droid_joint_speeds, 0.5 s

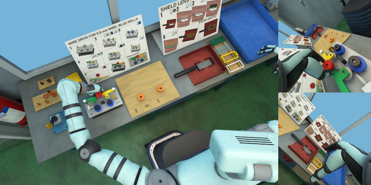R joints -18 97 78 118 147 -124 76, 322 -392 347, 0 0 -100, 100 0 0, 81, tips 13 -10 103, 18 89 104, 3 89 105. L joints 73 60 -45 54 152 -114 -43, 578 329 110, 0 -1 -100, 1 100 -1, 14, tips 17 -21 104, 12 -58 105, 5 -37 56. Torso joints 230. Base. Camera 243 240 966, 28 -13 -95, -42 -91 0

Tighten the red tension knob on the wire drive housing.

[0.00, 0.00, 0.00, 0.00, 0.00, 0.00, 0.00, 0.00, 0.000, 0.000, 0.000, 0.000, 0.000, 0.000, 0.000, 0.000, 0.000, 0.01, -0.01, 0.00, -0.04, 0.01, -0.03, -0.01, 1.00, -0.003, 0.045, 0.023, -0.010, -0.044, 0.024, 0.000, 0.000, -0.003, 0.000, 0.000, 0.000, 0.000]
